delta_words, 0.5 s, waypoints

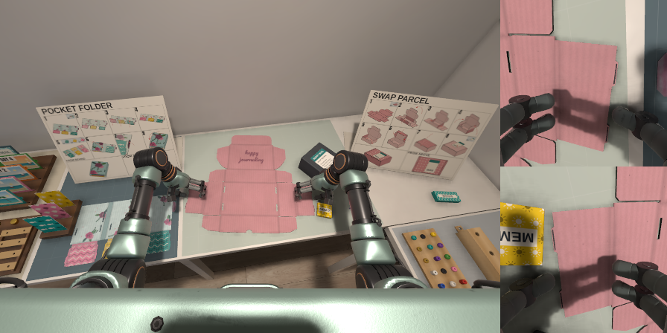R 217 724 348, -31 95 0, -95 -31 2, 56, tips 0 -37 135, 12 36 136, -12 36 136. L -216 725 357, 31 95 -1, -95 31 2, 57, tips 0 37 135, 12 -36 137, -12 -36 137. Base. Head 0 56. Camera 1545, 0 83 56, 100 0 0

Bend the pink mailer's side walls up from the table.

R left 10 down 6 away 1 tipleft 1 open 1t500500500i500500500m500500500 L right 10 down 5 open 1t500500500i500500500m500500500 B500500500
